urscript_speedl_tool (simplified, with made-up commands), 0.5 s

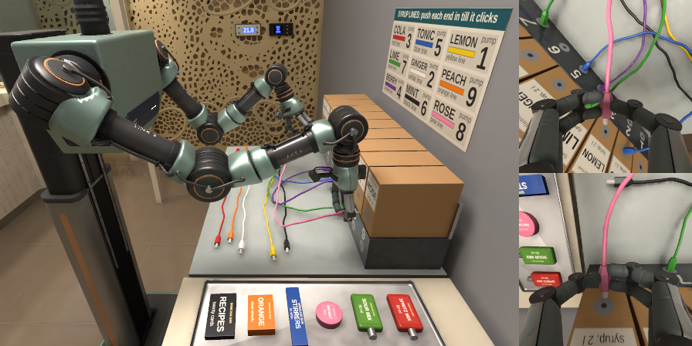R 196 455 616, 7 100 0, -1 0 100, 8, tips 0 -14 130, 12 11 131, -12 11 131. L 148 411 1035, 41 91 -10, -62 36 70, 8, tips 0 14 130, 12 -11 131, -12 -11 131. Base. Camera 592, -1 47 88, 100 3 0

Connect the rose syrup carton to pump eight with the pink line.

right: speedl(in_tool([-0.041, -0.006, 0.004, 0.00, 0.05, 0.03]), a=5)
right: rq_move(255)
right: set_thumb([0.000, 0.000, 0.000])
right: set_index([0.000, 0.000, 0.000])
right: set_middle([0.000, 0.000, 0.000])
left: speedl(in_tool([0.000, 0.000, 0.001, 0.00, 0.00, 0.00]), a=5)
left: rq_move(255)
left: set_thumb([0.000, 0.000, 0.000])
left: set_index([0.000, 0.000, 0.000])
left: set_middle([0.000, 0.000, 0.000])
set_base([0.000, 0.000, 0.000])
